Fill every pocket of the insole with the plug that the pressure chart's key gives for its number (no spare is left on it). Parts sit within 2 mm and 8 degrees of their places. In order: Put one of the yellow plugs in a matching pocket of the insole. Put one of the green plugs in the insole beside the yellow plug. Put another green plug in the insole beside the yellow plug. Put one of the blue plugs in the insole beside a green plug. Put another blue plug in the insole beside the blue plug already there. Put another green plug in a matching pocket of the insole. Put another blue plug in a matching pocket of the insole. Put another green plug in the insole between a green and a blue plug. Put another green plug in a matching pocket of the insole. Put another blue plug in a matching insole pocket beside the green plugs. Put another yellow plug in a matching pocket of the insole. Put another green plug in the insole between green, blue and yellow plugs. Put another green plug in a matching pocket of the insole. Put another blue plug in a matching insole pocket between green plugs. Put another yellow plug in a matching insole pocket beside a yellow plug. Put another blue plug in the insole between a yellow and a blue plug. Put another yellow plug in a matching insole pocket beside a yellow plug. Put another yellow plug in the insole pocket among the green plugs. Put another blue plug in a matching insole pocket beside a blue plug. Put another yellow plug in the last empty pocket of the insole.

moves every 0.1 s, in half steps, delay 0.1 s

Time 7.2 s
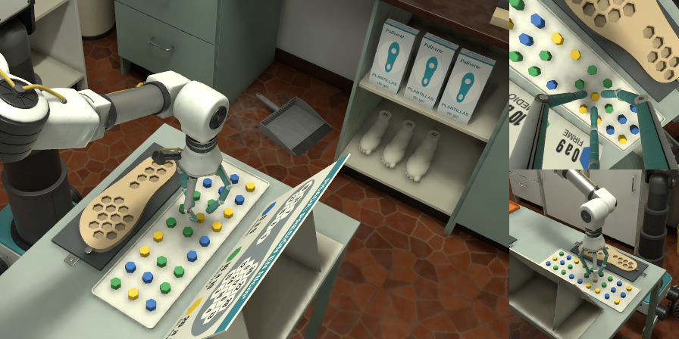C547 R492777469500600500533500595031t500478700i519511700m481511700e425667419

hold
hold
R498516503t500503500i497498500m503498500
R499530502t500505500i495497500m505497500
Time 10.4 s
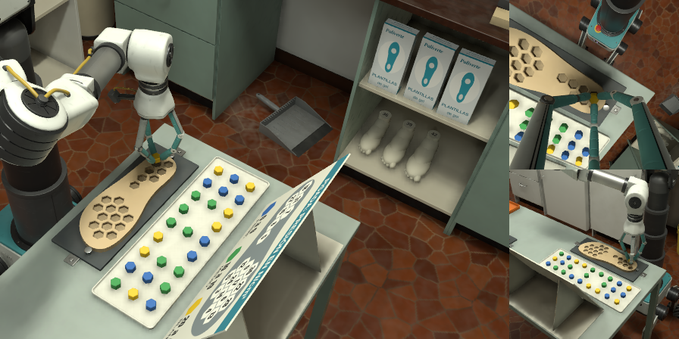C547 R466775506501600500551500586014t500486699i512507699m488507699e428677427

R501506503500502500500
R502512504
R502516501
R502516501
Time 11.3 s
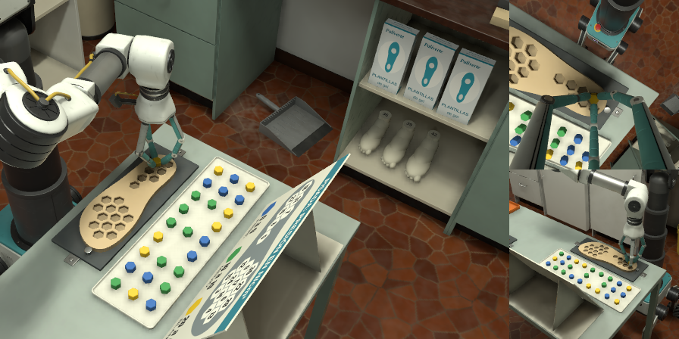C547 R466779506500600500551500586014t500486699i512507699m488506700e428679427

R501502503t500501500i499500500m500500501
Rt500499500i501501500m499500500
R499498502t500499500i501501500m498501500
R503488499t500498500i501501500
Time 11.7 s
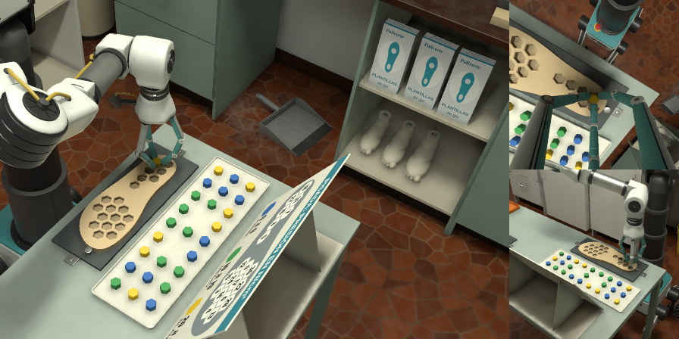C547 R466779506501600500551500586017t500484699i513508700m488507700e428679427

R508478495t500497500i502501500m497502500
R525476483t500494500i505503500m494504500
R542484467i505503500e504472490
R565492449
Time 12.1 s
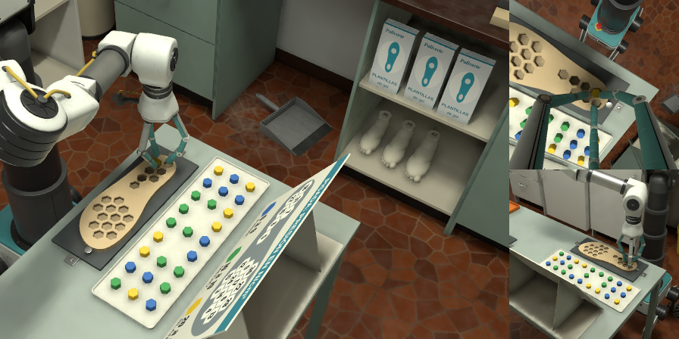C547 R469776504501600500551500586027t500479699i517510700m482510700e428677427

R583496436
R593498428
R594498427
R587500434
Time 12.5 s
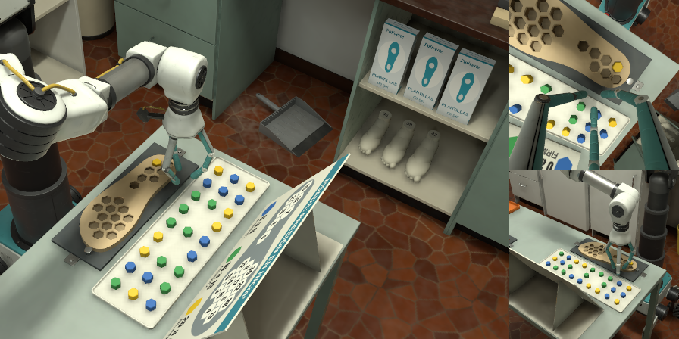C547 R484776492500600500551500586032t500478699i519511700m480511700e428673425

R575504441
R556510457e512494510
R538512470
R520508487
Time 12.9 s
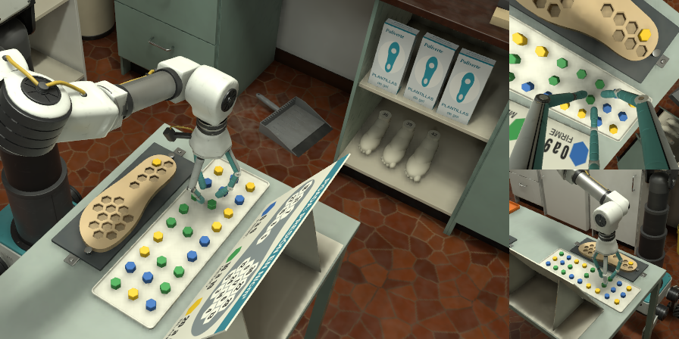C547 R497777481500600500551500586032t500478699i519511700m480511700e430671427

hold
hold
hold
R499514502t500505500i496497500m505497500
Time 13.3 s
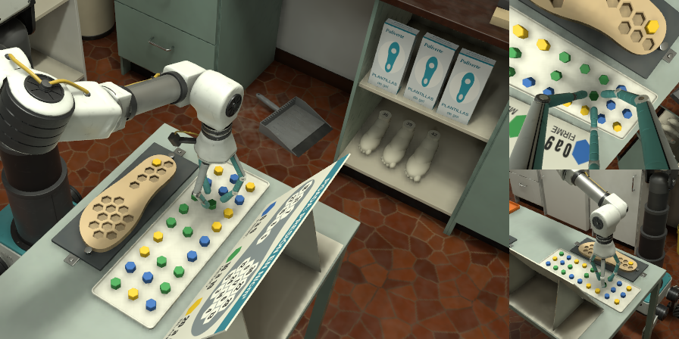C547 R499778480500600500551500586032t500478699i519511700m480511700e431671427

R499528502499498502500
R499524502t500505500i496497500m505497500
Rt500505500i495498500m505497500
Rt500505500i495498500m505497500
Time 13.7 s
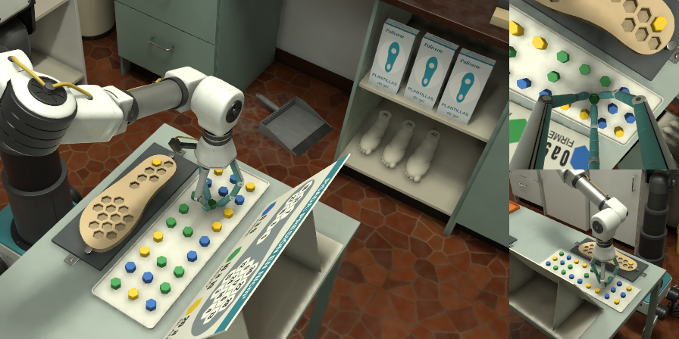C547 R499782480500600500551500586020t500483699i515508700m486508700e431673429

Rt500505500i495498500m505497500
Rt500502499i496497498m505497498
Rt500506497i491494496m510494495
Rt500507497i490494496m511494495
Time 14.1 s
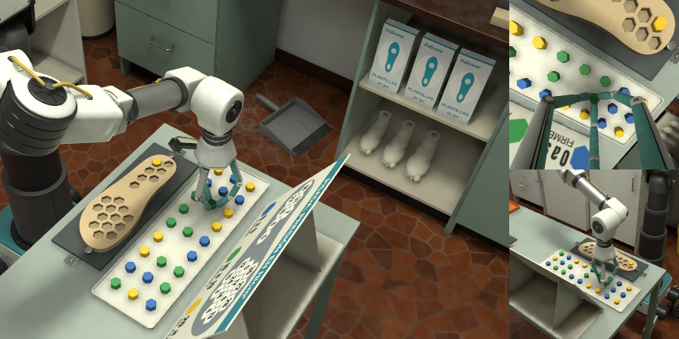C547 R499782480500600500551500586016t500486700i513507700m488507700e431673429

R498496503m510495496
R498490503
R498480503
R495470508
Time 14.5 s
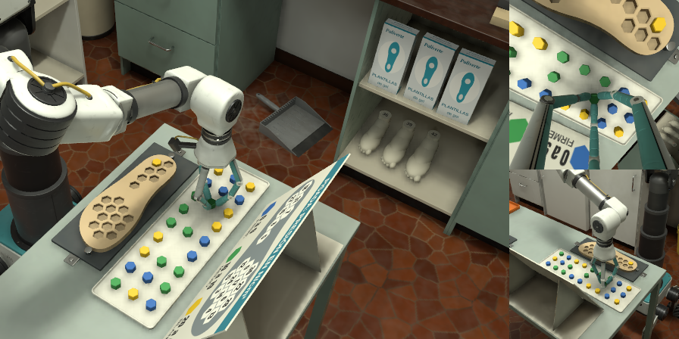C547 R499781480500600500551500586015t500486699i512507700m489507699e431673429

R485464516
R472468530
R458476544
R444486559
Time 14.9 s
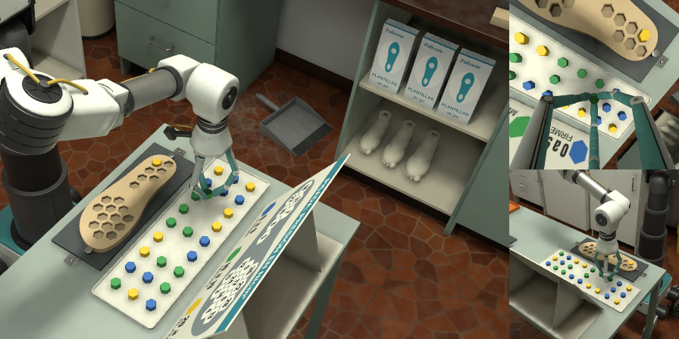C547 R495775483500600500551500586015t500486699i512507700m489507699e431671427

R434494567e497506501
R429498571e498512503
R431498572e501510506
R436500568
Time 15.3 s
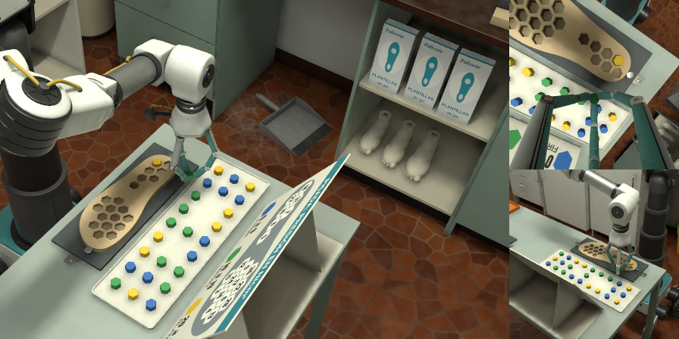C547 R484774495500600500551500586015t500486699i512507700m489507699e430672427

R444500559
R458502544
R471506531
R484504518i490495496m509494497
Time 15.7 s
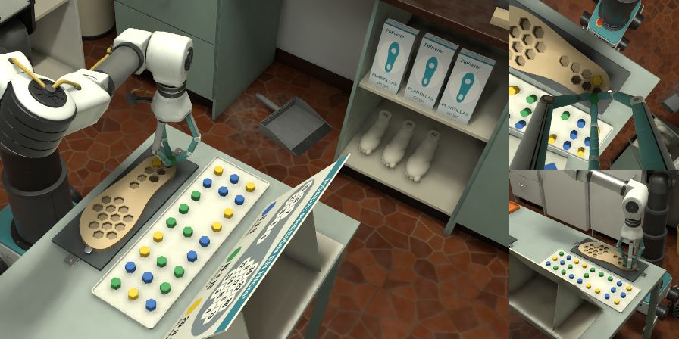C547 R474775505500600500551500586015t500486699i512507700m489507699e431674429

R492502509
hold
hold
hold
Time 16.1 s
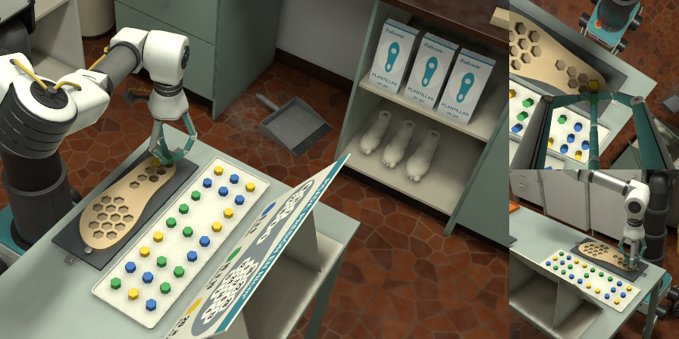C547 R473775506500600500551500586015t500486699i512507699m488506700e431676429

R499504502
R500512500500498500500
R499516502
R501514503
R501508503
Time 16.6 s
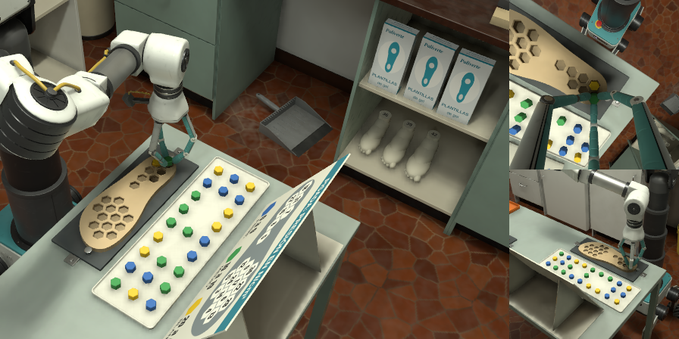C547 R473777506500600500550500587015t500486699i512507699m488506700e431677430

hold
hold
hold
R499500502t500503499i496497498m505497498
Rt500499500i499500500m500500501
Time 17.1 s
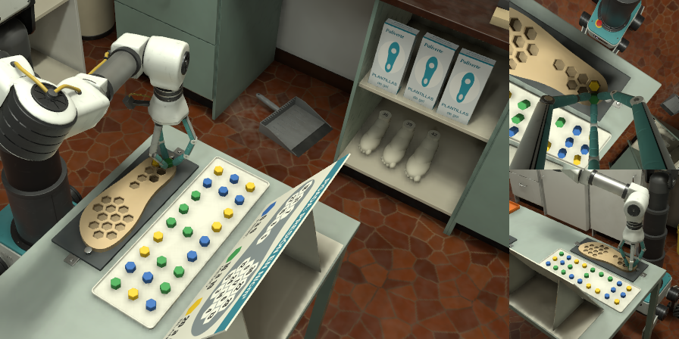C547 R473779506500600500550500587015t500486699i512507699m488506700e431677430

Ri501500500m499500500
Rt500499500i501501500m498501500
R503488499498502499500t500498500i502501500m498501500
R506478494500504500500t500497500i502501500m497501500
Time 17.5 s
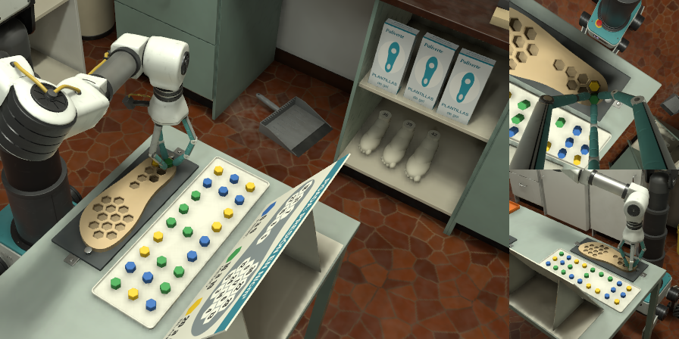C547 R473779506500600500550500587018t500485699i514508700m487507700e431677430

R518478483500506500500t500494500i505503500m494504500
R529486466500508500500
R546494446500508500500
R557496432500508500500e491478480
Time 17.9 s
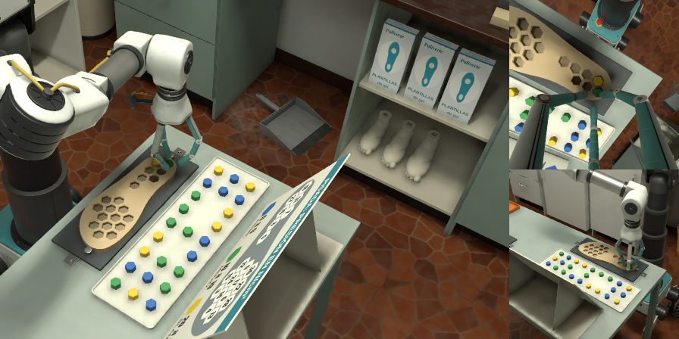C547 R476776502500600500553500585029t500479699i518510699m481510700e430675428

R558500430500508500500
R552506436498508499500
R539510454498508499500
R528512468498506499500
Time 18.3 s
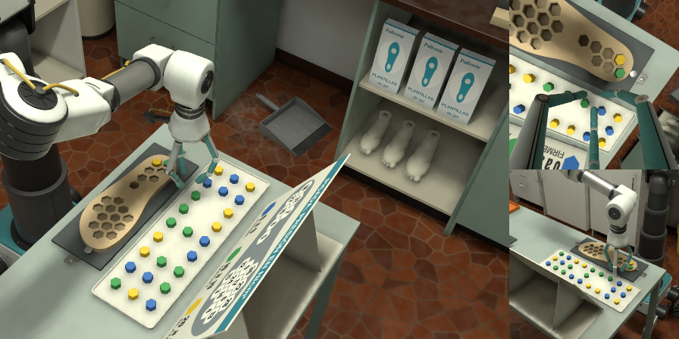C547 R486776490500600500557500582031t500478699i519511699m480511700e429673425

R514508485
hold
hold
hold
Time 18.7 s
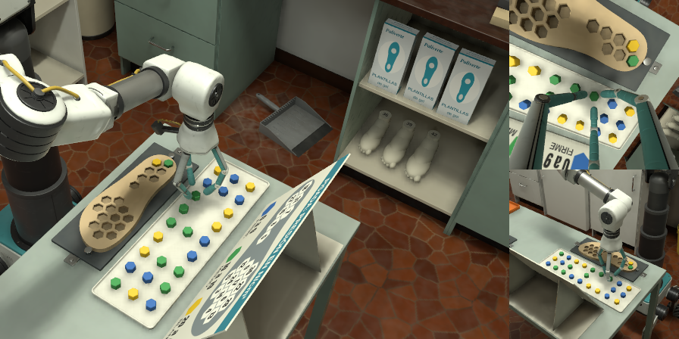C547 R490778485500600500559500581032t500478699i519511699m480511700e428673425

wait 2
R499514502500502500500t500504500i496498500m505497499
R499528502
R499524502t500504500i496498500m505497500
Rt500504500i496498500m504498500
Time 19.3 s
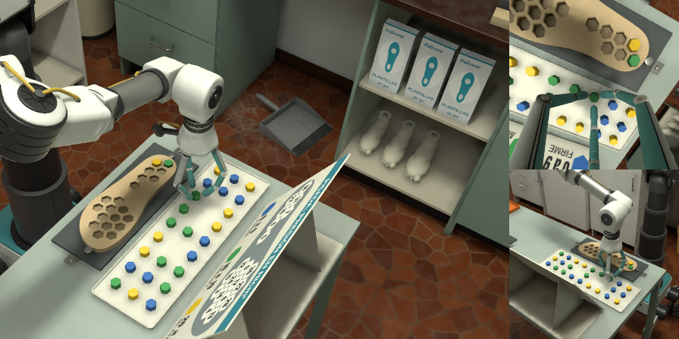C547 R489780485500600500560500580024t500481699i516509699m484509699e428675426

R502498501t500504500i496498500m504498500
Rt500504500i496497500m504498500
Rt500499500i499499500m501500500
Rt500503499i494497498m506497498
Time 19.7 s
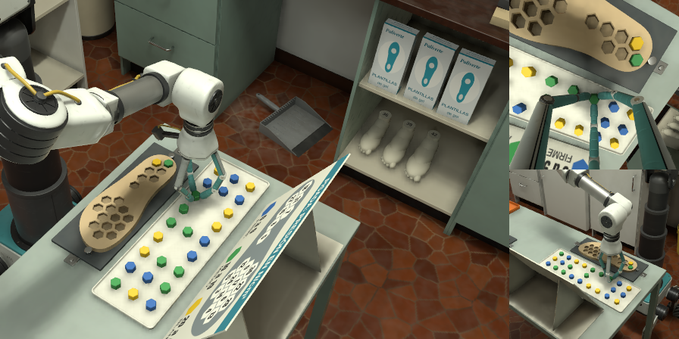C547 R490782485500600500560500580017t500485699i513507700m487507700e428675426

Rt500507498i490495496m510494496
R499496502m509495496
R498490503t500507498
R498480503
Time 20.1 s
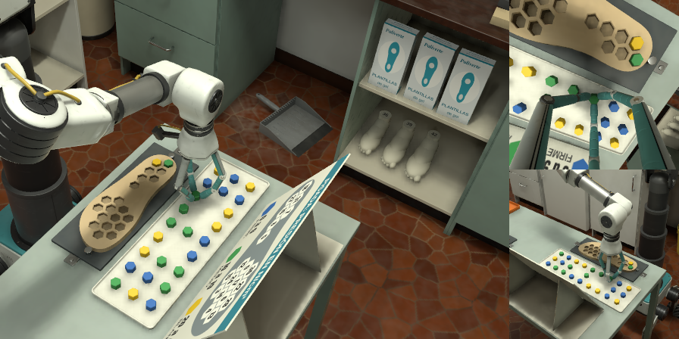C547 R490782485500600500560500580015t500486699i512507699m488507699e428675426

R490470508500498500500
R480464513
R459468524500494500500e490480482
R441476534500494500500
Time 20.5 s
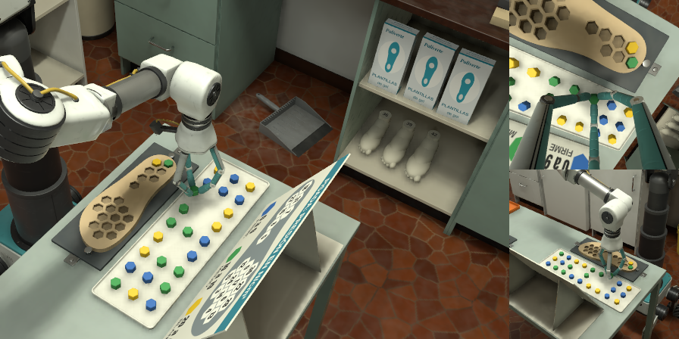C547 R488777486500600500559500581015t500486699i512507699m488507699e428673425

R423486543500492500500
R411494550500492500500
R413498551500492500500
R422500545499492502500
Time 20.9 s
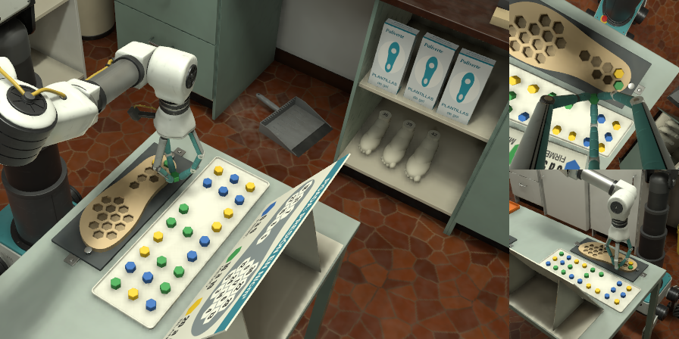C547 R475774493501600500555500583015t500486699i512507699m488507699e425673422

R440504535499492502500
R459506524
R479504515502496501500e498500499
hold
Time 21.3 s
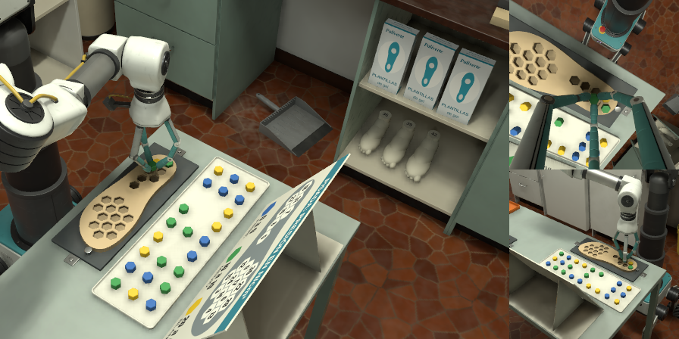C547 R464775499500600499552500586015t500486699i512507699m488507699e424676422

hold
hold
hold
R501506503
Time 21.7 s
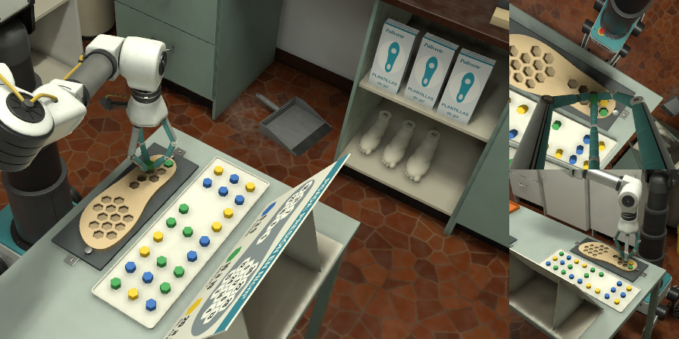C547 R462775500500600500551500586015t500486699i512507699m488507699e424675422

R499512502
R499516502
R499514502
hold
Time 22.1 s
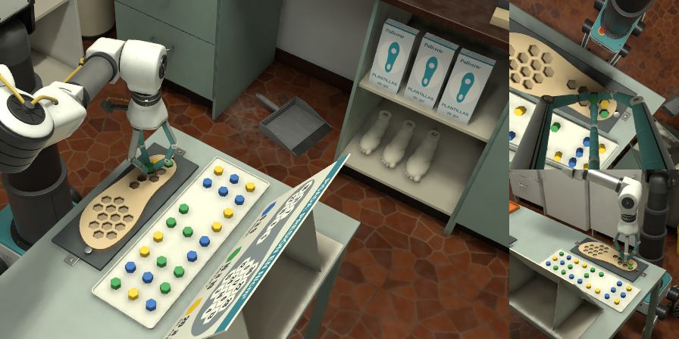C547 R463778500500600500551500586015t500486699i512507699m488507699e424676422

R501504503498500499500i492494496m508495497
hold
hold
hold
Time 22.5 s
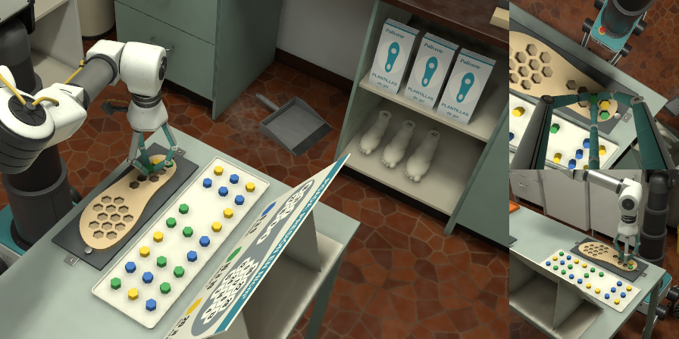C547 R463779500500600500551500586015t500486699i512507699m488507699e424677423

Rt500503499i496497499m504497499
R498500503t500499500i500500501m500500501
Ri501500500m499501500
R499498502t500499500i501501500m499501500
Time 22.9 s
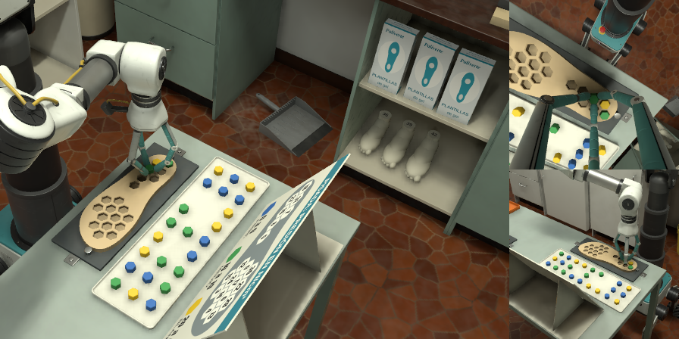C547 R463779500500600500551500586017t500485699i513507700m487507700e424677423

R503488502500502500500t500498500i502501499m498501499
R509478501t500497500i502501500m498501500
R524478499500504500500t500495500i505503500m495503500
R543484496500506500500t500496500m495503500
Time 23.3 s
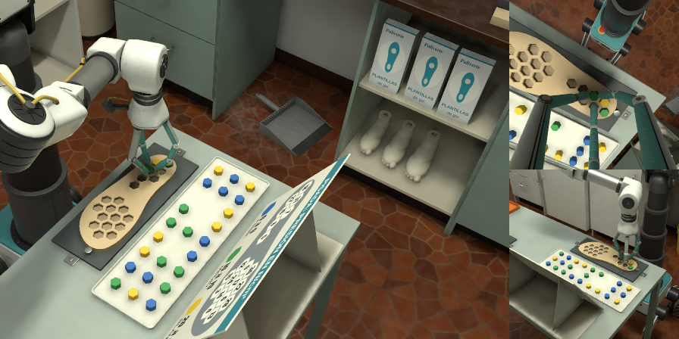C547 R464777500500600500552500586022t500482699i515508699m485508699e424677423

R566492492500508500500t500497500
R584496491500508500500
R595496489500508500500i501501500
R595498489500508500500
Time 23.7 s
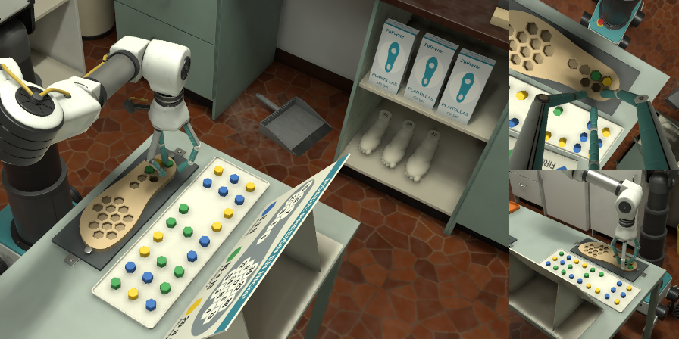C547 R476776498500600500556500583031t500478699i519511699m481511699e427675425

R587502489500508500500e530494531
R575506490498506499500e527494529
R556510493498506499500
R538512496498506499500
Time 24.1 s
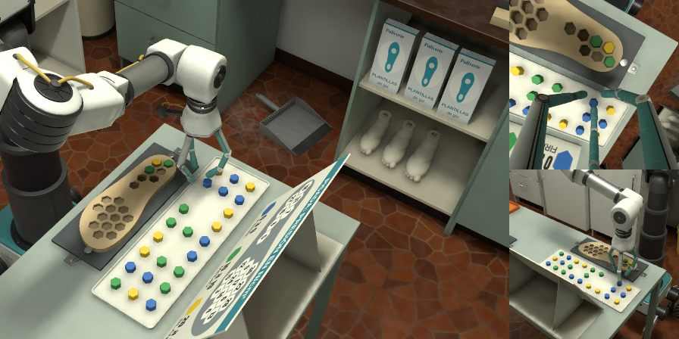C547 R492776496499600500559500581032t500478699i520511699m481511699e433674431

R519508500
hold
hold
hold
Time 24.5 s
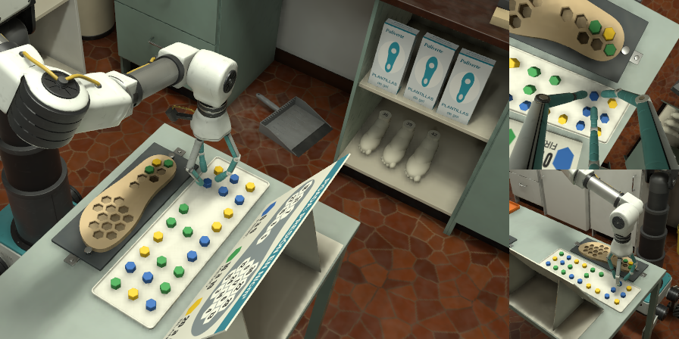C547 R496778495500600500561501579032t500478699i520511699m481511699e435674434

R499514502501496498500t500502500i498499500m502499500
R501528503501494498500t500505500i496498500m504498500
R499526502500494500500
R501508503t500504500i496498500m504498500
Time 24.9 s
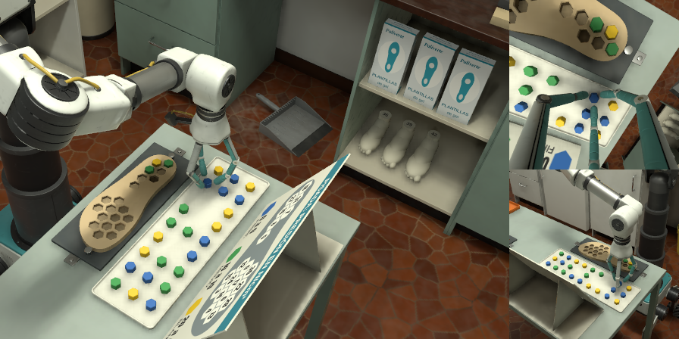C547 R496781495500600500559500581025t500481699i517510699m483510699e435676434

Rt500504500i496498500m503498500
Rt500504500i496498500m503498500
Rt500504500i496498500m503498500
Rt500499500i500499500m504498500
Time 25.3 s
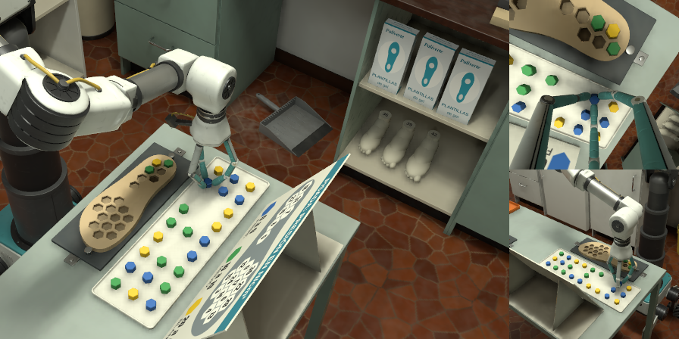C547 R496782495500600500558500581017t500486699i513508700m487508699e435677434

Rt500503498i496497498m504498498
Rt500508497i490494496m509495496
R499490502m508496497
R496482502m508495497
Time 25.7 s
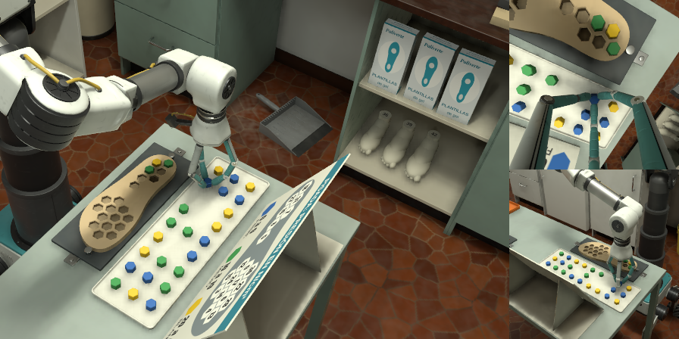C547 R496782495500600500558500581015t500487699i512507699m488507699e435677434

R490470501
R480464502500498500500
R461468501500496500500
R441476500500496500500
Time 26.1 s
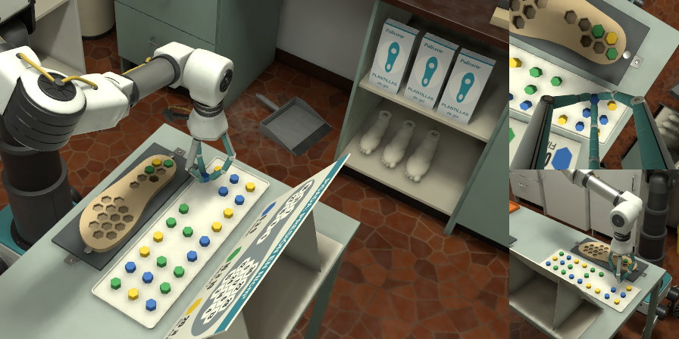C547 R493776495500600500558500582015t500487699i512507699m488507699e434674432

R419488501500494500500e469490459
R408494499
R403498500499494502500
R403498500499494502500
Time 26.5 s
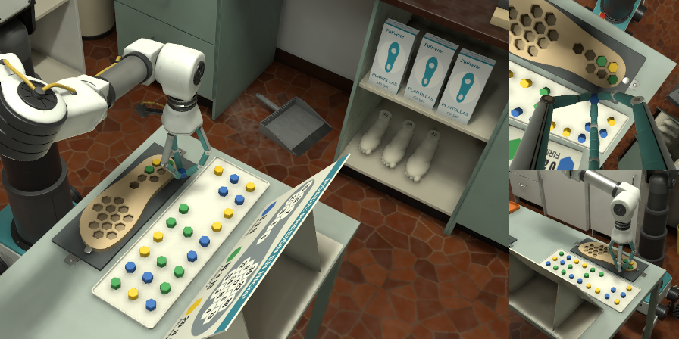C547 R479774495501600500555499583015t500487699i512507699m488507699e429673425

R409498502
R421500502500496500500
R440502502500496500500
R458506502499496502500
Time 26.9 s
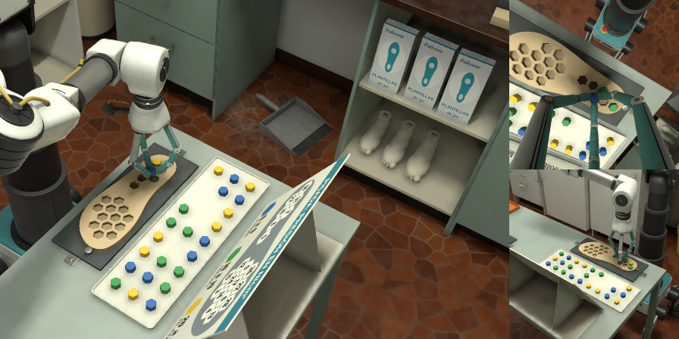C547 R463774494501600500553500585015t500487699i512507699m488507699e421674419

R477504502
R492502502501498503500
hold
R501498503500500500500
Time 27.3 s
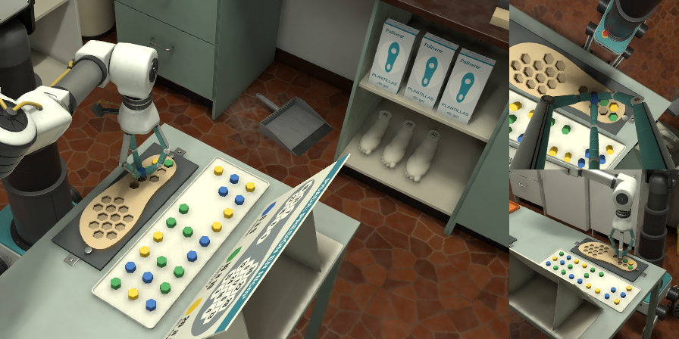C547 R459775494500600500551500586015t500487699i512507699m488507699e419675417

R501498503
hold
R499500502
R499506502
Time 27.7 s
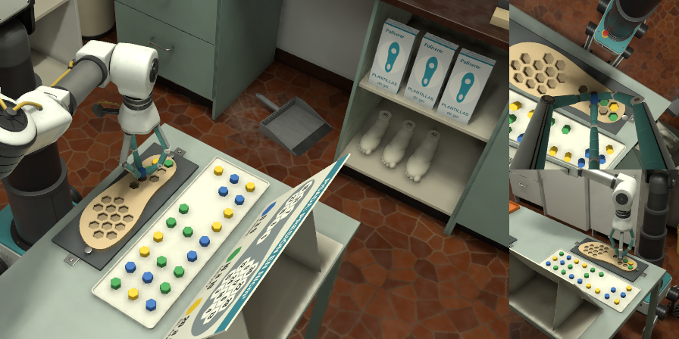C547 R459775494500600500551500586015t500487699i512507699m488507699e419675417

R499512502500498500500
R499514502
R499514502
hold
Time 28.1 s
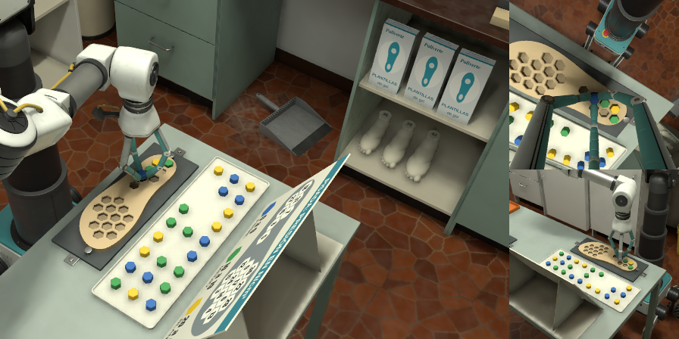C547 R459778494500600500551500586015t500487699i512507699m488507699e419676418

hold
R501500503
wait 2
Rt500504499i493496498m506496498
R499500502t500501499i498499499m502499499
Rt500499500i501500500m499500500
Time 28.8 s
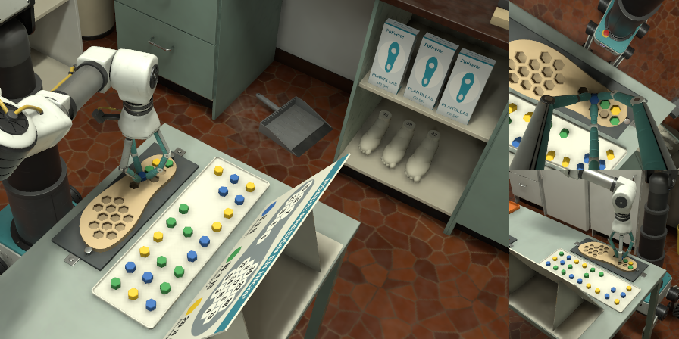C547 R459779494500600500550500586015t500487699i512507699m488507699e418677418

R501498503t500499500i501501500m499501500
R503486502500502500500t500498500i502501500m499501500
R511478505498504499500t500498500i502501500m498501500
R530478505498506499500t500495500i505503500m495503500e517480506
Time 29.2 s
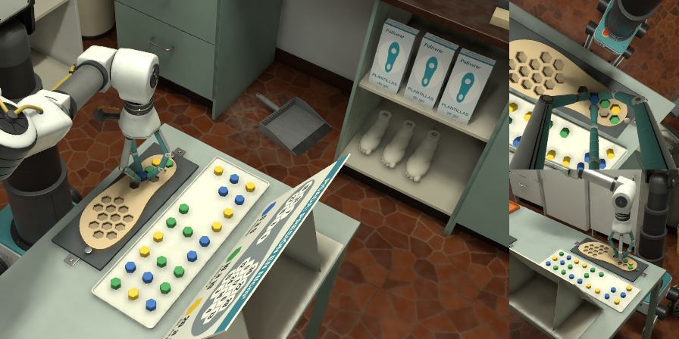C547 R460778494500600500551500586019t500484699i514509699m486508699e419677418

R553486510500508500500t500495500
R582492512500508500500t500495500
R602496515500508500500
R614496515500508500500i501500500m499500500
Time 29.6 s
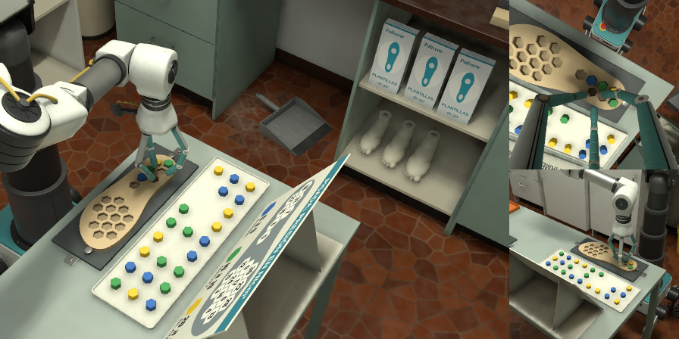C547 R471776495500600500555500584030t500478699i519511699m481511699e423674421

R618496515500510500500
R618496515500510500500
R615498513499508497500
R606502512499508497500e546500562
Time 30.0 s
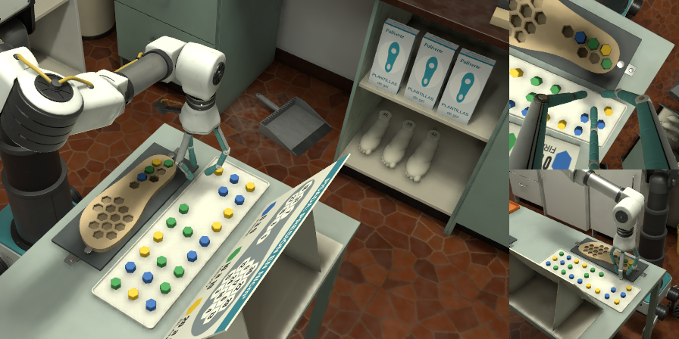C547 R492775498499600500560500580032t500478699i519511699m481511699e433674431

R591506513499508497500e540502561
R569510511499508497500
R547512508501508498500
R524508503
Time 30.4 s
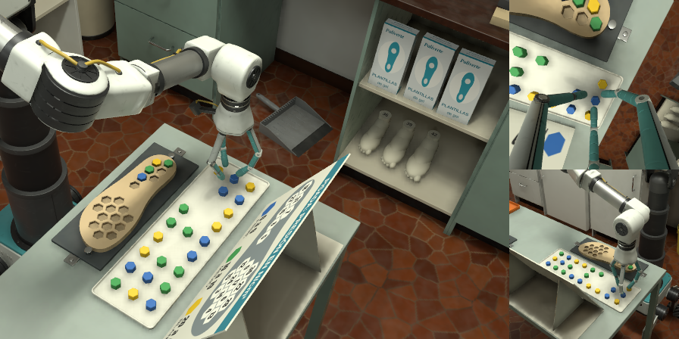C547 R508777500500600500564500577032t500478699i519511699m481511699e441674443

hold
R501498503498500499500
hold
hold
